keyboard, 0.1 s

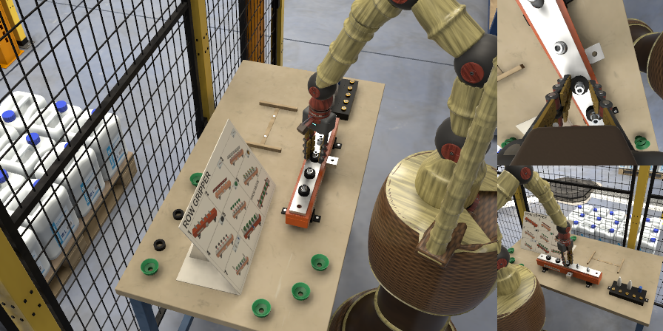R 187 1206 1201, 0 100 1, 76 0 -65, 33. Base. Camera 2136, -2 72 69, 100 2 0

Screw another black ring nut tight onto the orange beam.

> e12 x10
